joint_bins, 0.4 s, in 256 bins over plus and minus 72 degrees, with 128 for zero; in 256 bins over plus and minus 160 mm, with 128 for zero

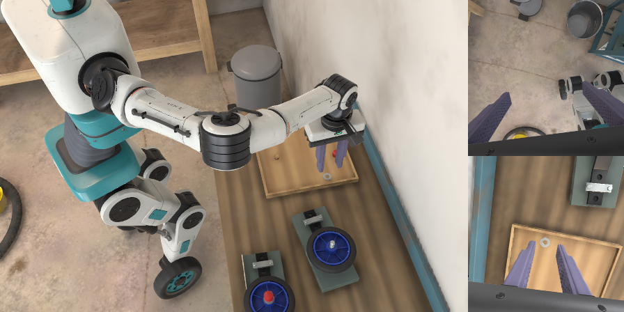R joints -48 107 31 88 -78 73 -59, 424 -516 78, 0 0 -100, -92 39 0, 38. L joints -7 120 25 126 -57 85 -137, 319 315 253, 0 0 -100, 0 -100 0, 128. Torso joints 324. Base. Camera -67 -951 994, 27 53 -80, 81 -57 -10

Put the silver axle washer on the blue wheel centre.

124 131 127 127 129 123 129 75 128 128 128 128 128 128 128 255 128 128 128 128
